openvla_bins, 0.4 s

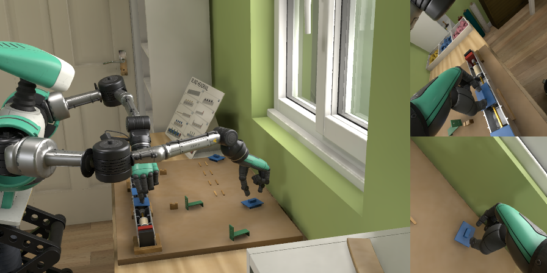R 150 164 1524, 5 96 29, 88 -18 44, 17, tips 15 24 124, 16 70 126, 6 44 75, -10 40 66, -21 39 60. L -189 179 1481, 6 95 32, -18 -30 94, 11, tips 16 -28 125, 15 -63 126, 7 -44 66, -10 -42 58, -22 -41 53. Base. Camera 686, -4 -95 -30

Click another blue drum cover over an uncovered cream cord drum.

128 128 128 128 128 128 46 128 128 128 128 128 128 128 128 128 128 128 128 128 128 128 127 133 129 131 132 115 0 128 128 128 128 128 128 128 128 128 128 128 128 128 128 128 128 128 128
